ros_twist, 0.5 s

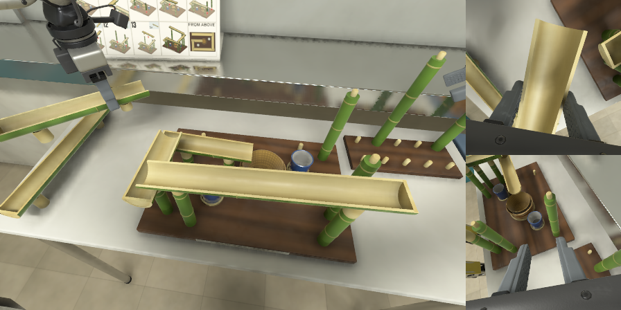R 482 -310 292, 12 71 -69, 98 -18 -1, 34. L 481 333 204, 0 0 -100, -73 -68 0, 51. Base. Head 8 52. Camera 115 10 512, 62 8 -78, 14 -99 0

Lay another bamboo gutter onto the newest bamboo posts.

right_twist: {linear: {x: 0.128, y: -0.117, z: 0.033}, angular: {x: 0.00, y: 0.00, z: -0.71}}
right_gripper: {position: 0.034}
left_twist: {linear: {x: -0.041, y: -0.220, z: 0.044}, angular: {x: -0.01, y: -0.01, z: -1.00}}
left_gripper: {position: 0.041}
cmd_vel: {linear: {x: 0.000, y: 0.000}, angular: {z: 0.000}}
head: {pan: 0.00, tilt: 0.00}
